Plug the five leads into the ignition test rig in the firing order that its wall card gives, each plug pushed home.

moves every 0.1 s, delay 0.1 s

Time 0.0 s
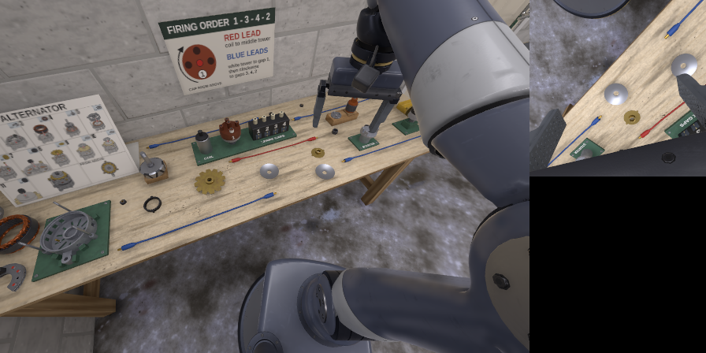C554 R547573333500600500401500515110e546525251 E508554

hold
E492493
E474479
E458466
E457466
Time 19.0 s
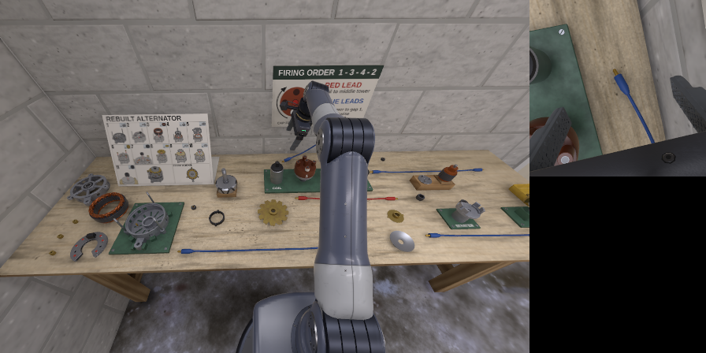C546 R532629428474594520493477597090e544562333 E498546

R499528507496504502475
R498534508495504502500
R498535508496504502478
R497536508496504502500
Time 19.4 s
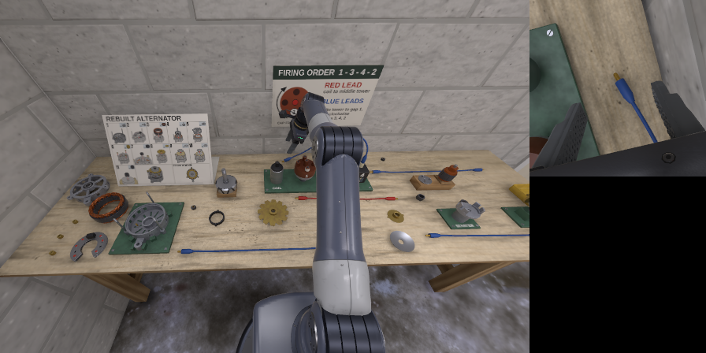C546 R531644432472595516499483599056e544573340 E498546

R498535508496504502486
R499532507497504502500
R500527505499503502500
R502522503
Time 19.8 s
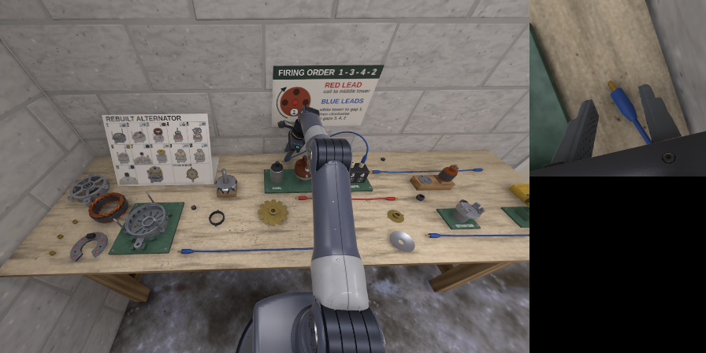C546 R530658435470595513505488599042e544584345 E498546

R503517502500500500500
R503512500
R502507500
hold
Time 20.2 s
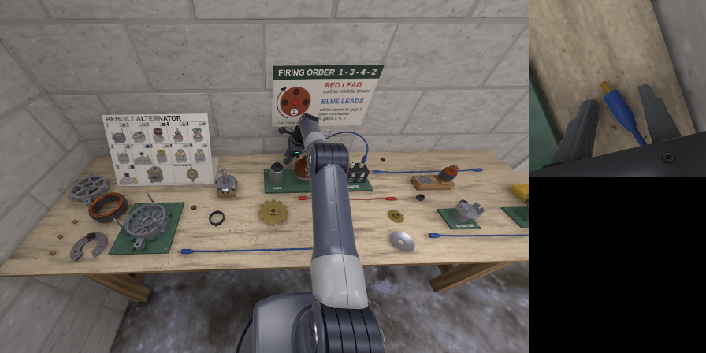C546 R531664436470595513505488599042e544588347 E498546

R501500499
R501499499500500500460
R501499499500500500460
R500499499500500500460
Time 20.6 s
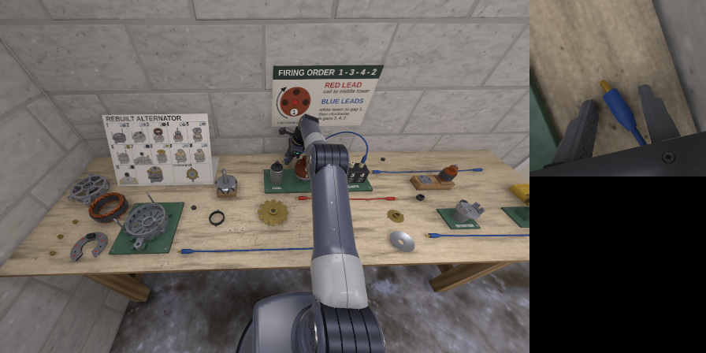C546 R531664436470595512505489599032e545588347 E498546

hold
hold
hold
hold
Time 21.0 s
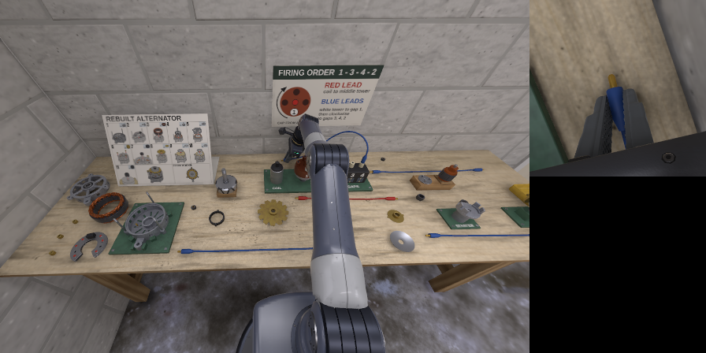C546 R531664436470595512505489599014e545588347 E498546

hold
hold
R500495499
R499489498
R498481496501500497500
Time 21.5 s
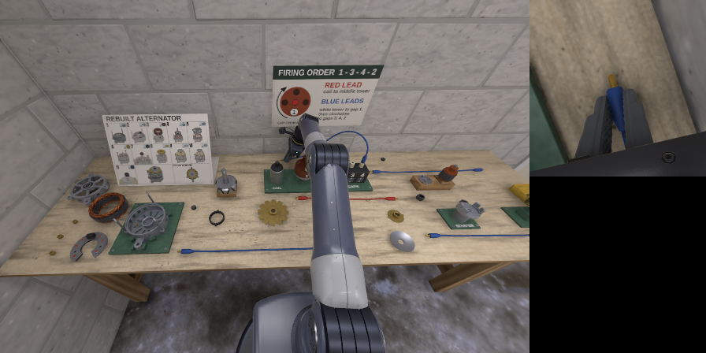C546 R531662436470595513505488599014e544587346 E498546

R499475492501499493500
R500467488503498487500
R502463484505496482500
R504459479507493477500
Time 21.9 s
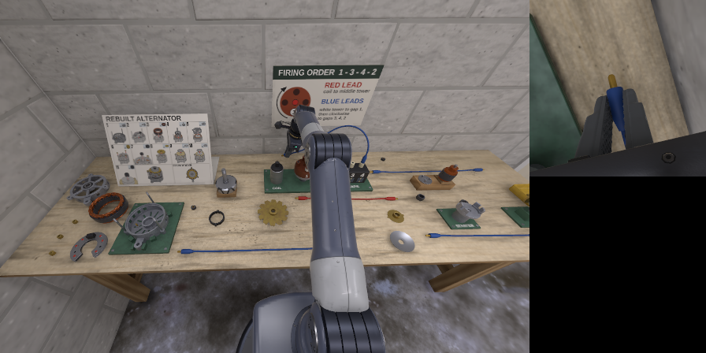C546 R531649431487598516499483599014e539572340 E498546

R507457476509490473500
R508457474511488471500
R508458474512486471500
R507461471511483473500
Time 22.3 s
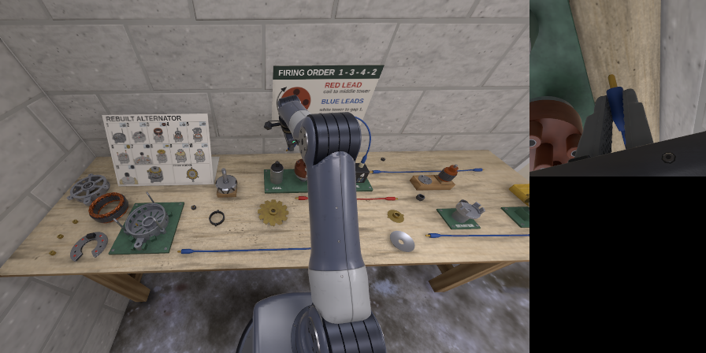C546 R534631420523591533472473592014e532551322 E498546

R507466469510482474500
R507471466508480475500
R506477465506479477500
R507484470505479479500
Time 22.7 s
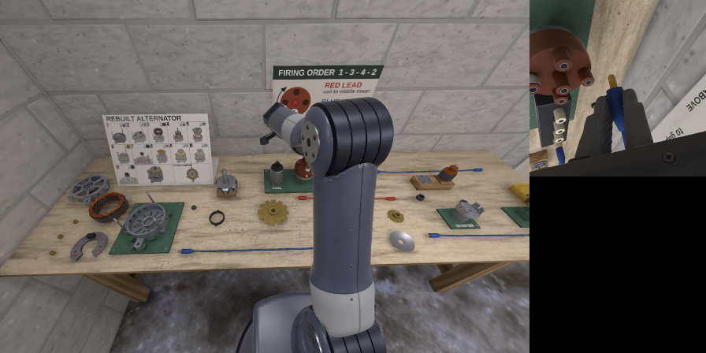C546 R537618406541573555437479575014e531537302 E498546

R509492478504480481500
R510500488503482483500
R511506499502485486500
R513512510501489490500
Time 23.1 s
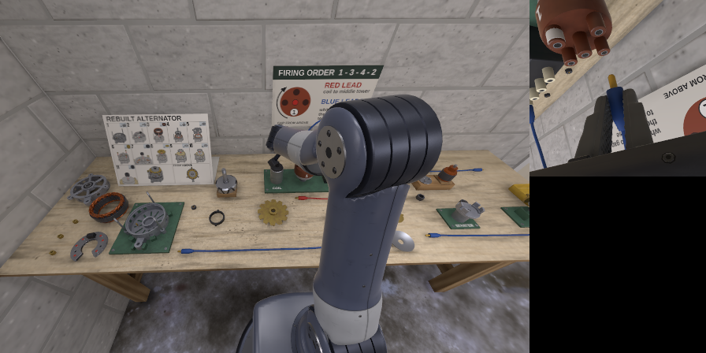C546 R540618401540560569415495553014e533534294 E498546

R513515517500493494500
R512514518500497497500
R509511514
R506507509
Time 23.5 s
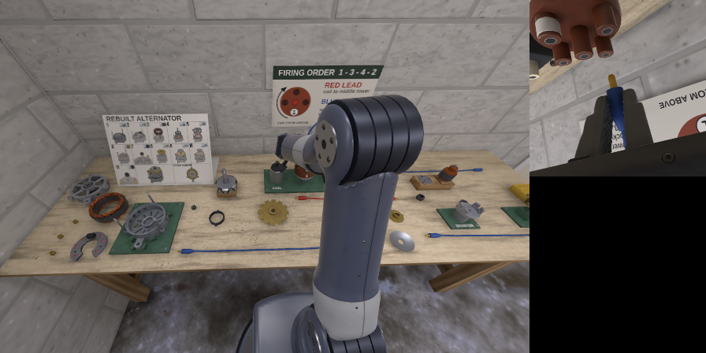C546 R545624408539557572412500548014e533537302 E498546

R504504506
R503502503
hold
hold
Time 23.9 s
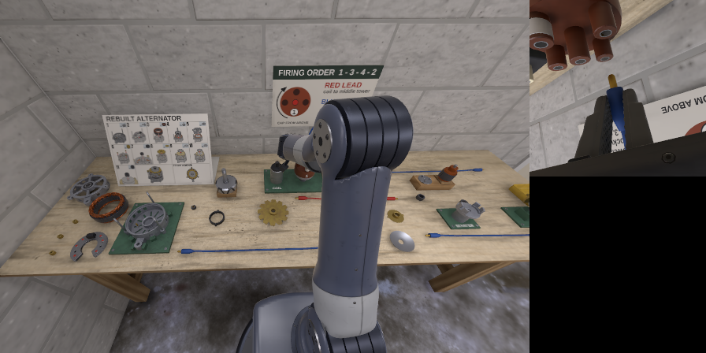C546 R546625410539557572412500548014e534538304 E498546

R500499499500499500500
hold
hold
R502502500
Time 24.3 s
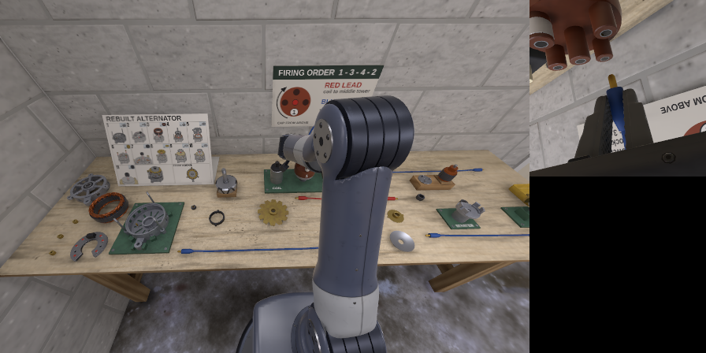C546 R546625410539557572412500547014e534538304 E498546

R503504501
R504508501
R504511501
R502511501
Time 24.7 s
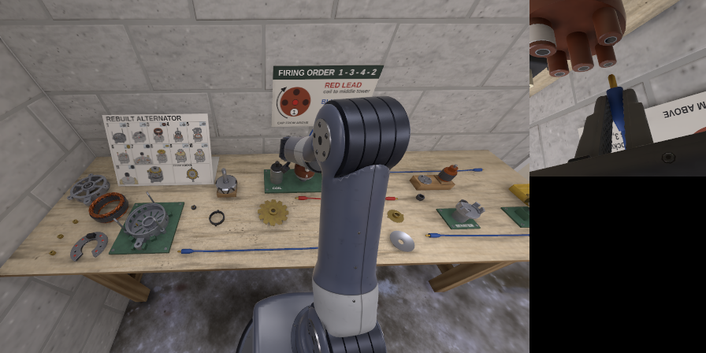C546 R547629410539557572412500547014e534540306 E498546

R501510500
R501511499
R501512499
R500514499
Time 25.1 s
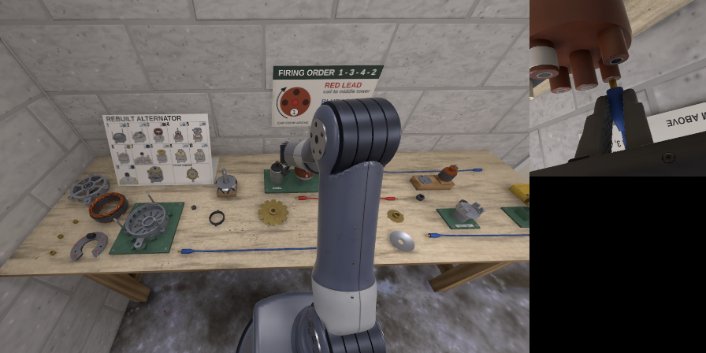C546 R547633411539557573412500547014e534541309 E498546

R501514499
R501516499
R501516499
R501513499
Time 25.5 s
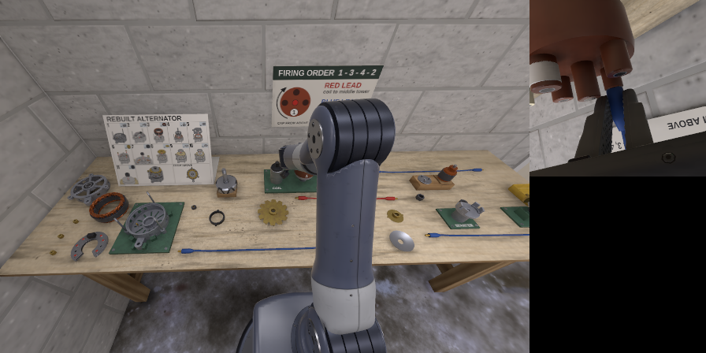C546 R547634411539555574412500547014e533542311 E498546

R501512499
R501508499
R501503499
R501500499
R501498499
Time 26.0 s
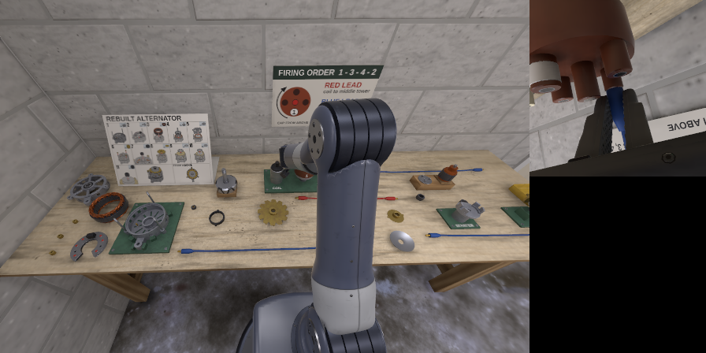C546 R547634411539557573412500547014e533542309 E498546

R501497498
hold
hold
R501499499
hold
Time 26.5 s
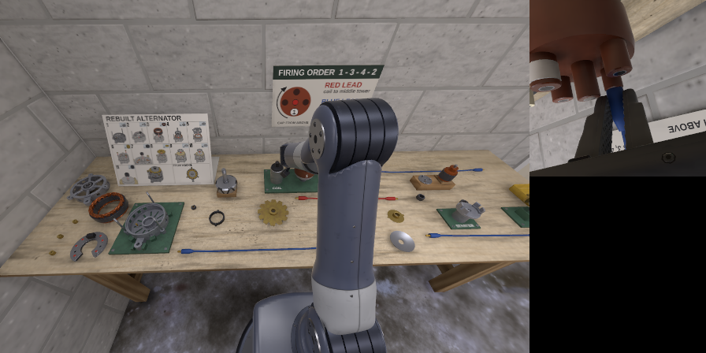C546 R547634411538558572412500547014e534542309 E498546

hold
hold
R501499499500500500510
hold
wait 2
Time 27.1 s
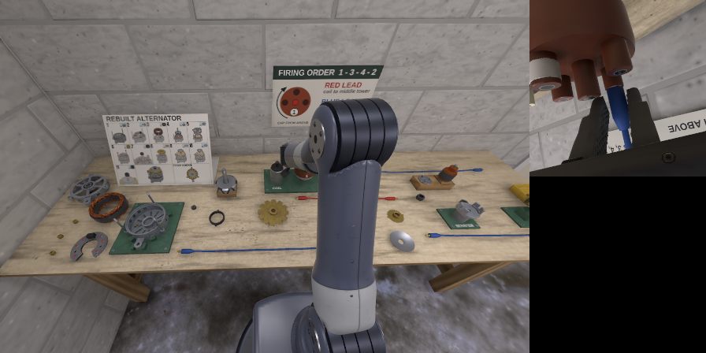C546 R548634411538558572412500547024e534542309 E498546

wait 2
R498496496
R496492492
R495488486500501500500
R494484481500503501504
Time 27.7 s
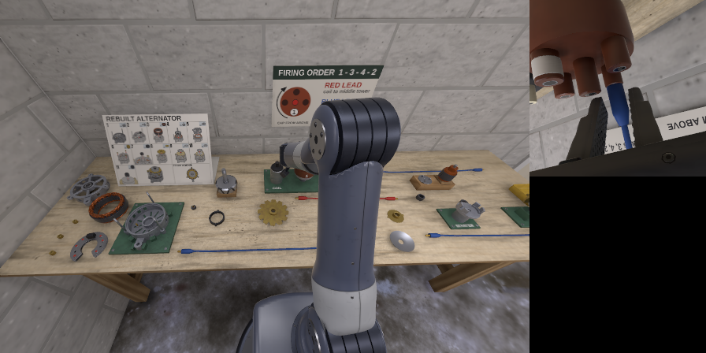C546 R546632409539558572412500547024e533539306 E498546

R494479474499506503500
R496475469499509506511
R498470464498513510500
R501469462495515514509
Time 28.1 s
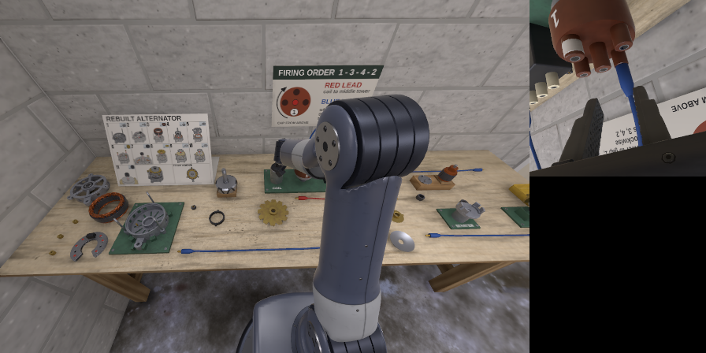C546 R544622397542561567418495556035e534533291 E498546

R503474461492517519500
R504481463490518522507
R504491469488517524500
R503502475486514525505
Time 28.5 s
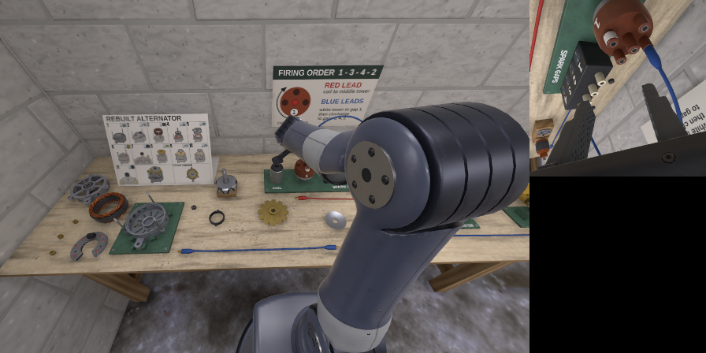C546 R545613381537580548438482576051e538529278 E498546

R502515482485512524500
R501525488484511524505
R501532491483510525500
R501534492483509525504
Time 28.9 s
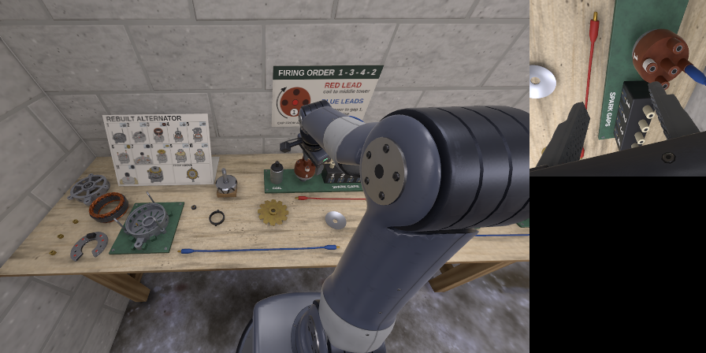C546 R545620373510597523460483590061e541531285 E498546

R500534493484510527500
R499534494485510529504
R498532495488510530500
R498531496490511530503
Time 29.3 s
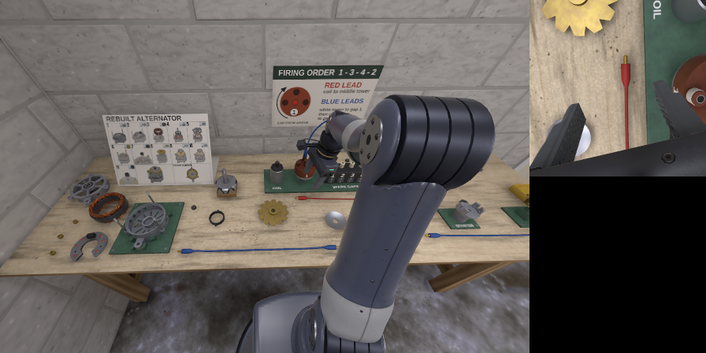C546 R545635370470596501479493598069e550537301 E498546

R499530496492510528500
R499529497494509524500
R499525498496507517500
R499521499498505512500
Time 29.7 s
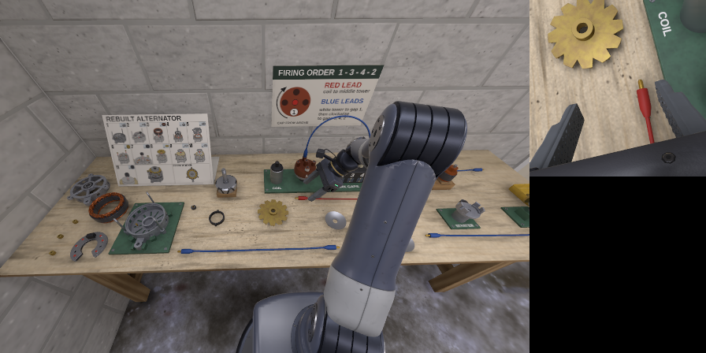C546 R544648369436577498496499600072e561547314 E498546

R500516499499503506500
R500510499500501502500
R500505499
hold
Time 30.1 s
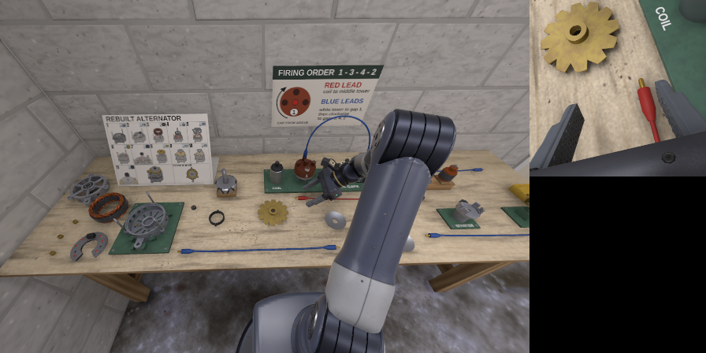C546 R544654369429571499499500600072e564551318 E498546

hold
R500501499
R499503500
R498506501500501500500
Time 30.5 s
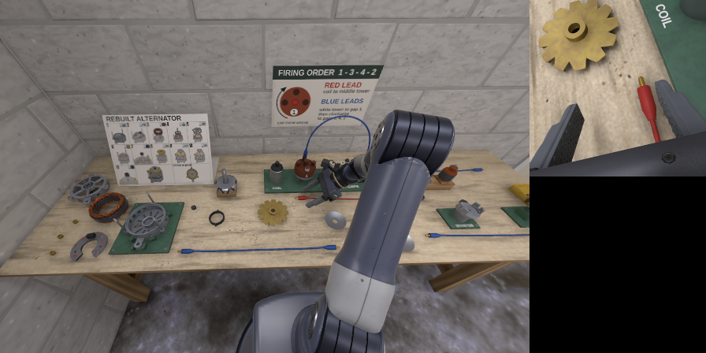C546 R543655369430571499499500600072e564551318 E498546

R498508501
R499510500
R500512500
R500513500
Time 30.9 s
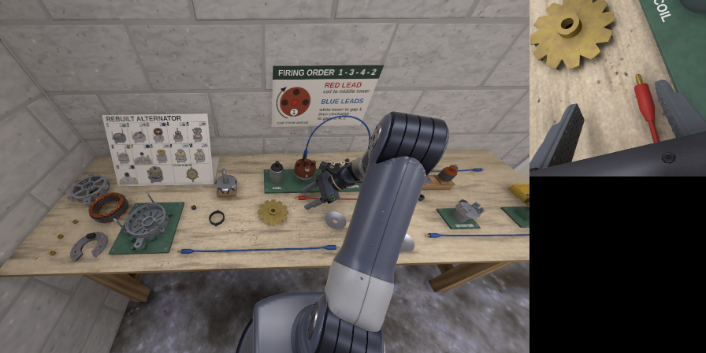C546 R543660370430571500500500600072e564554321 E498546

R500512499
R500509499
R500506499
hold
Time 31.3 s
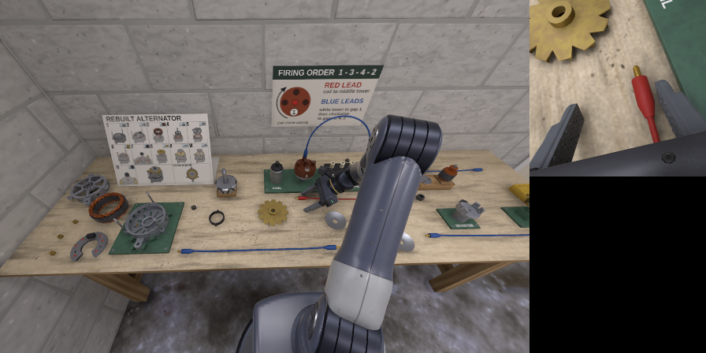C546 R543664370430571500500500600072e565556323 E498546

hold
R500499500500500500460
R500499500500500500460
R500500499500500500460
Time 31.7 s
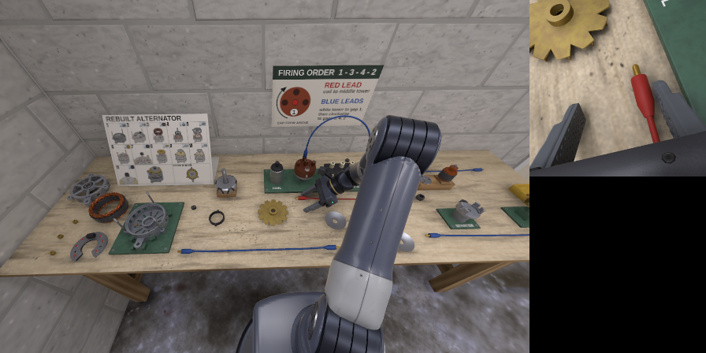C546 R543664370430571500500500600059e565556323 E498546

R500500499500500500460
R500499499500500500460
R500499499500500500460
hold
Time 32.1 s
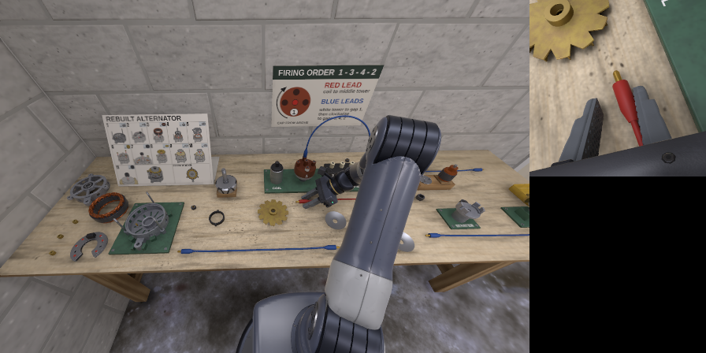C546 R543664370430571500500501600023e565556323 E498546

hold
hold
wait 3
R500496497
R499491495
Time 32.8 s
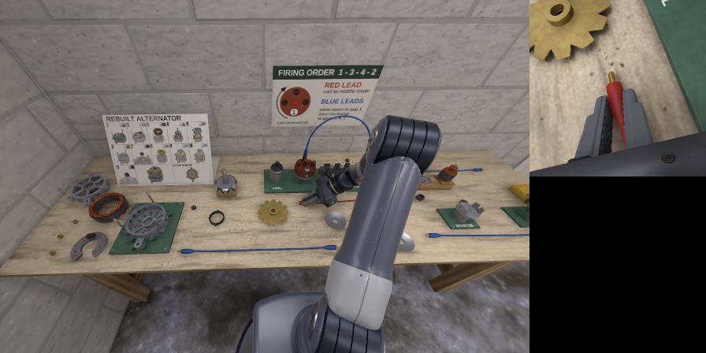C546 R543664370430571500500501600014e565556322 E498546

R496486494499499497500
R492482494498498493500
R484478496498497487500
R478476498498497481500
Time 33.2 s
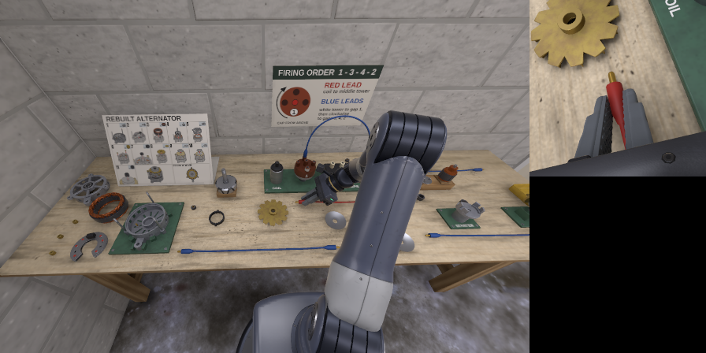C546 R540658367435576497498503600014e558548316 E498546

R470475503499498475500
R465475509503499472500
R463475514508501472500
R463475518513502474500
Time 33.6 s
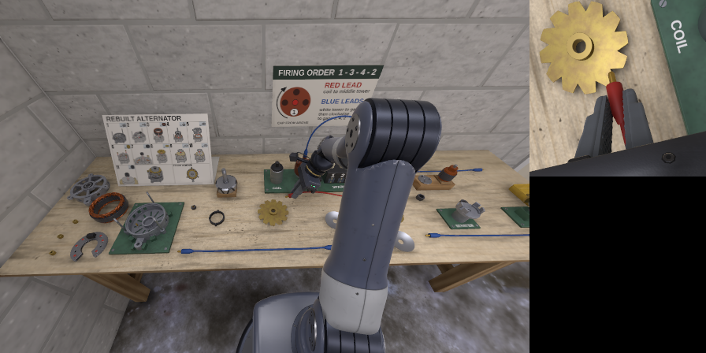C546 R527648370469595497497502600014e541539305 E498546

R468476521518499477500
R473477523520496479500
R479479525522491481500
R485481527522487481500
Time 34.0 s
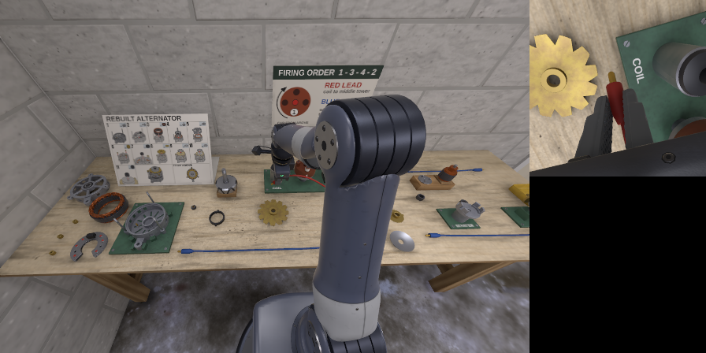C546 R514637380502597524489477597014e530535297 E498546

R489481528521484481500
R492481529520481481500
R494482527518480481500
R494482523515480481500
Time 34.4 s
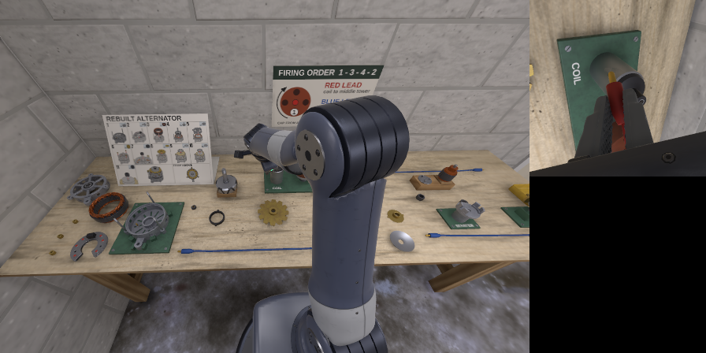C546 R509629393517582555456457579014e526536296 E498546

R497483514510480481500
R501483505505480480500
R505484496500482480500
R509486490496484479500
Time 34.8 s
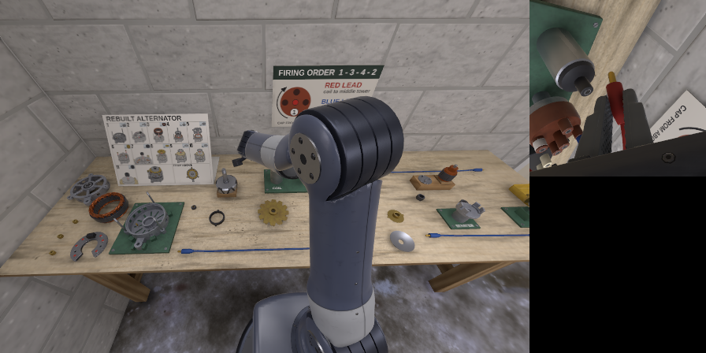C546 R508622398520569570424466555014e526535293 E498546

R512491488493487481500
R513497491492490485500
R513503498493493489500
R511506505495496493500
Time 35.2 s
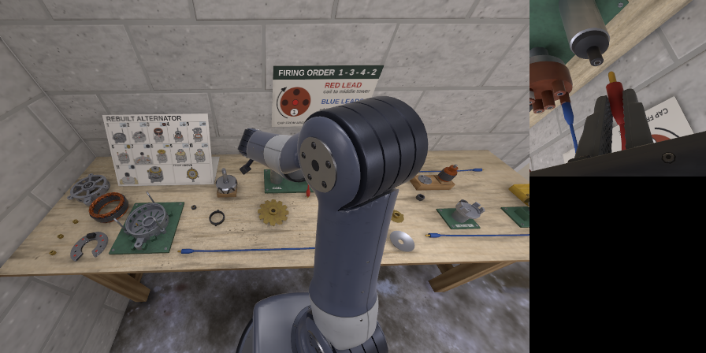C546 R512620394525570567409493541014e527533291 E498546

R509508510498498496500
R507509512
R505507510
R504504506
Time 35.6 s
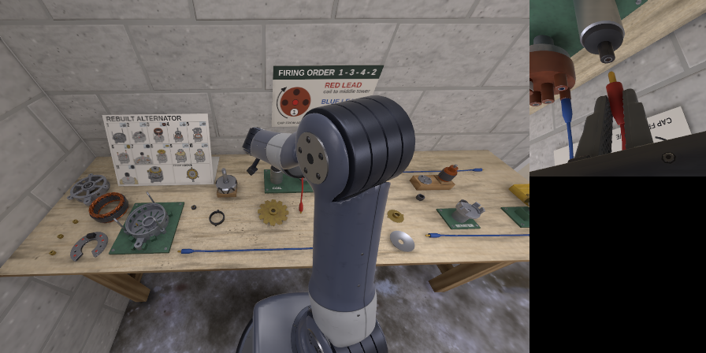C546 R516623398526570566408499538014e527535296 E498546

R502501503
hold
hold
R501499499
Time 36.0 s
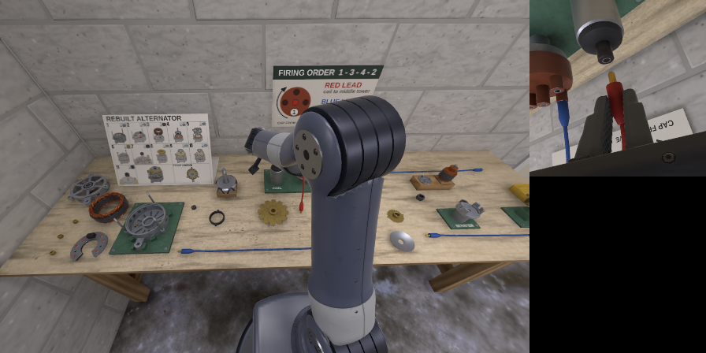C546 R516624400526570566408499538014e527536297 E498546

hold
hold
hold
R502499499
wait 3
R502502501
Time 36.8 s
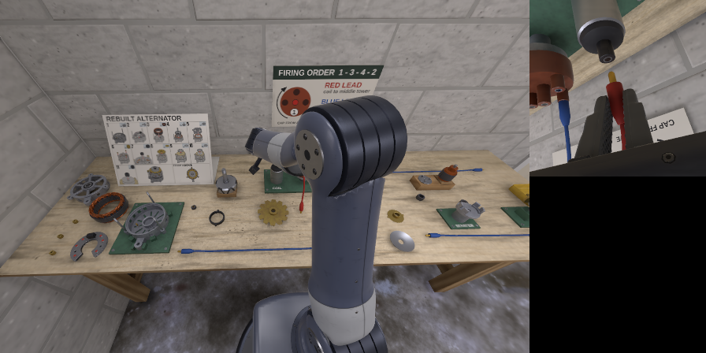C546 R517624400526570566408499538014e527536296 E498546

R503505503
R503508504
R503511503
R503511502
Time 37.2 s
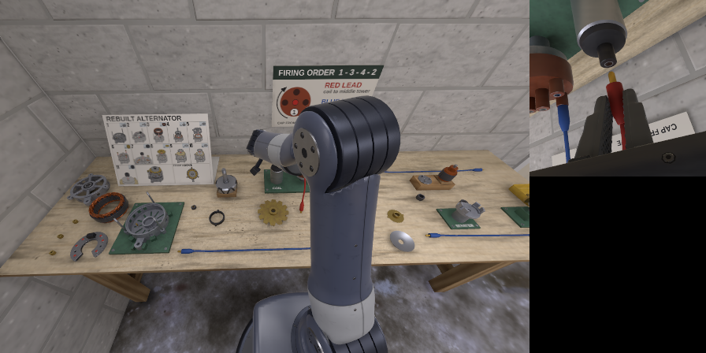C546 R517628401526570566408499538014e526537299 E498546

R502511501
R501511499
R501513499
R502513500
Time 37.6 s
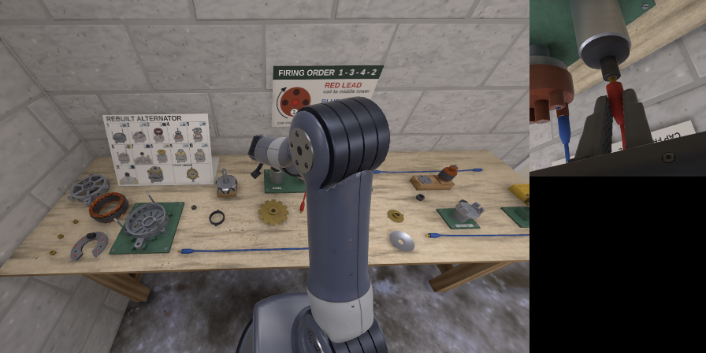C546 R518632402526570567408498538014e526538302 E498546

R502514500
R502514500
R502513500
R502514500
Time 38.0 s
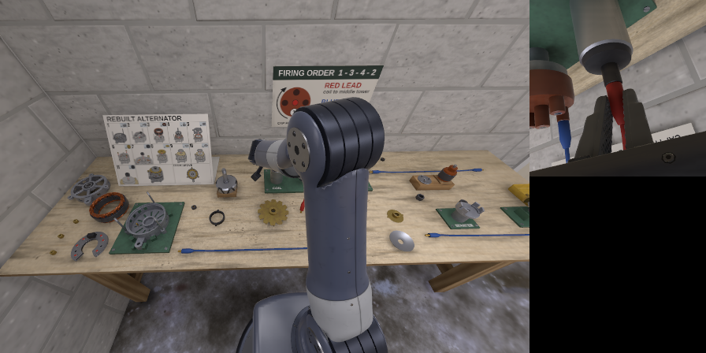C546 R518633402527569568407498538014e525539303 E498546

R502513500
R502509500497500501500
R502504500
R502501500
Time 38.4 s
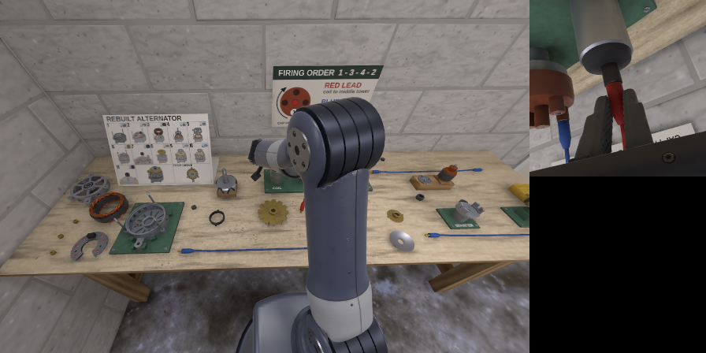C546 R518633402526569567407499538014e525539302 E498546

R502499500
R502498500
hold
hold
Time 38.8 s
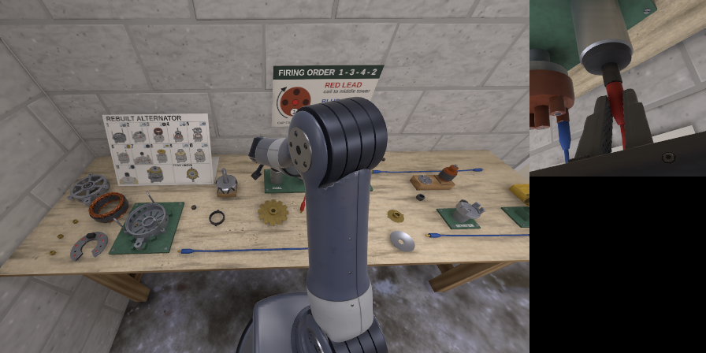C546 R518633401526571566407499538014e526538302 E498546

R502498500500500500510
hold
R501499499
hold
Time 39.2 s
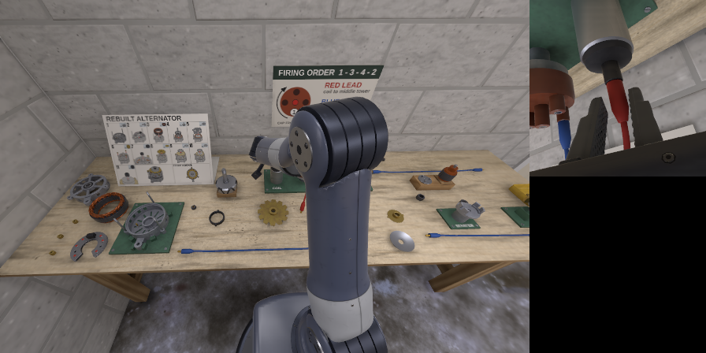C546 R518632402526571566407499538024e526538302 E498546

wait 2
R499496496
R498492492
R495488486500499500500
R492485480499498499505
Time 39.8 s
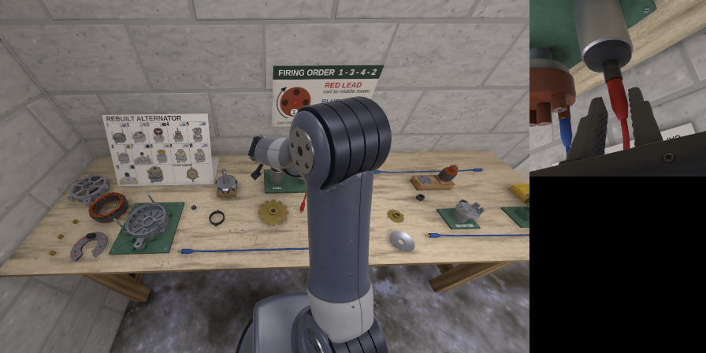C546 R517630399526571566407499538024e526537298 E498546

R487482471498496499500
R484482462496494499513
R487486455493491499500
R494491452491489498511
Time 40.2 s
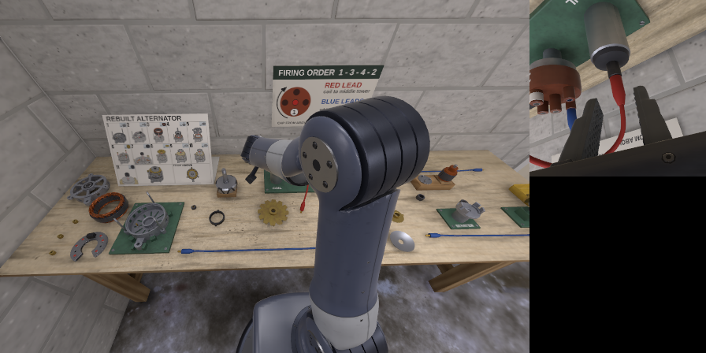C546 R511623385522573565405502531037e529531284 E498546

R506496450489489499500
R517500451488490499514
R530504455487492500500
R539509459485494502516
